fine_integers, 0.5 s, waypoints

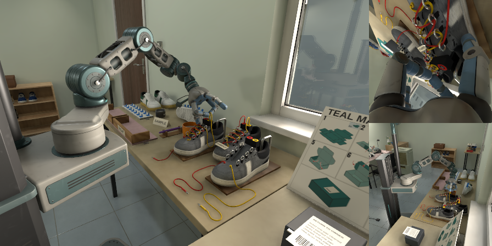R 558 -173 147, -18 -70 -70, 97 -25 0, 0, tips 0 -9 127, 99 0 155, 0 8 127, -97 0 156. Base. Camera -229 -583 456, 77 54 -35, 58 -82 0
55844,-17258,14696,19933,15423,-8411,0,0,-850,12714,9858,0,15501,0,847,12725,-9698,0,15594,0,0,0

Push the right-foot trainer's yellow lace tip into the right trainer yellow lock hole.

55853,-17226,14121,19901,15428,-8458,0,0,96,11765,9767,0,15552,0,-702,11026,-9687,0,15562,3,0,-1
